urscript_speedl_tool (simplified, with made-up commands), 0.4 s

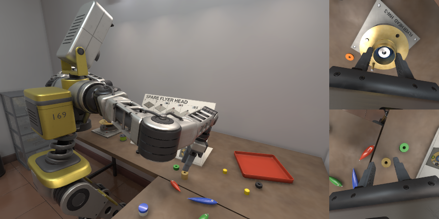R 86 385 565, -34 94 0, 1 0 100, 43. L -357 357 1022, 0 100 0, -98 0 18, 53. Base. Camera 453, 0 28 96, 100 -1 0

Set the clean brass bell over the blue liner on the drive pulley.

right: speedl(in_tool([0.000, 0.000, 0.000, 0.00, 0.00, 0.00]), a=5)
right: rq_move(154)
left: speedl(in_tool([0.000, 0.000, 0.052, 0.00, 0.00, 0.00]), a=5)
left: rq_move(155)
set_base([0.000, 0.000, 0.000])
